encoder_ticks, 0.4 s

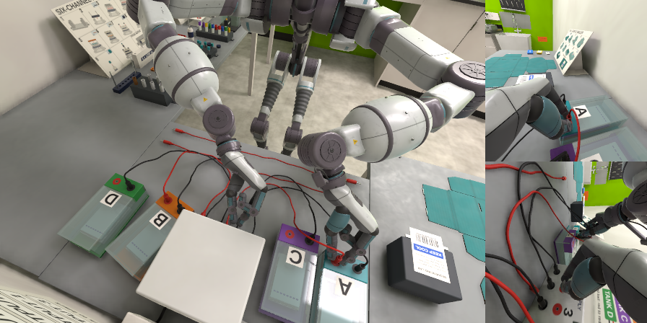R joints 139 28 -120 92 33 -14 9, 936 31 80, 82 0 -58, 0 100 0, 0, tips 21 48 152, 25 65 155, 9 55 85. L joints 125 39 -96 89 42 -95 153, 942 284 88, 58 0 -81, -1 -100 0, 0, tips 21 -45 153, 25 -70 155, 9 -55 79. Torso joints 298. Base. Camera 1173 101 632, -60 -17 -78, -33 94 4
3630,2371,683,3093,2428,1888,2146,0,21,48,152,25,65,155,9,55,85,3476,2492,952,3065,2527,965,3785,0,21,-45,153,25,-70,155,9,-55,79,298,0,0,2048

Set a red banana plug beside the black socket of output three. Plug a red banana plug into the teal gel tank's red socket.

3631,2368,680,3089,2430,1891,2146,0,21,46,153,25,69,155,9,54,89,3473,2489,953,3057,2530,965,3777,0,24,-64,145,28,-51,146,9,-55,84,297,0,0,2048
